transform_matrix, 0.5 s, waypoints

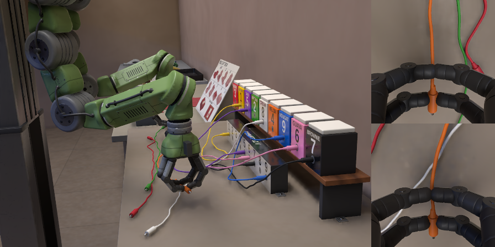R 369 -353 44, 0 0 -100, 95 30 0, 0, tips 19 -8 131, 18 5 131, -18 11 130, -18 -11 130. L 376 243 57, 1 1 -100, -98 21 -1, 0, tips 19 6 130, 18 -3 130, -18 -11 130, -18 11 130. Base. Camera 287 -1287 447, 10 97 -24, 99 -12 -5
right matrix: -0.302 0.953 0.001 0.369 0.953 0.302 -0.002 -0.353 -0.002 0.000 -1.000 0.044; gripper: 0.000; thumb: 0.019 -0.008 0.131; index: 0.018 0.005 0.131; middle: -0.018 0.011 0.130; ring: -0.018 -0.011 0.130
left matrix: -0.208 -0.978 0.007 0.376 -0.978 0.208 0.007 0.243 -0.008 -0.006 -1.000 0.057; gripper: 0.000; thumb: 0.019 0.006 0.130; index: 0.018 -0.003 0.130; middle: -0.018 -0.011 0.130; ring: -0.018 0.011 0.130
base: 0.000 0.000 0.000

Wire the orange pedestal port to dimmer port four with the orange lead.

right matrix: -0.721 0.693 0.005 0.447 0.693 0.721 -0.002 -0.321 -0.005 0.002 -1.000 0.100; thumb: 0.019 0.013 0.114; index: 0.018 -0.024 0.104; middle: -0.018 -0.018 0.106; ring: -0.018 0.018 0.106
left matrix: -0.673 -0.740 0.004 0.464 -0.740 0.673 0.002 0.150 -0.004 -0.001 -1.000 0.114; thumb: 0.018 -0.014 0.114; index: 0.018 0.026 0.103; middle: -0.018 0.018 0.106; ring: -0.018 -0.018 0.106
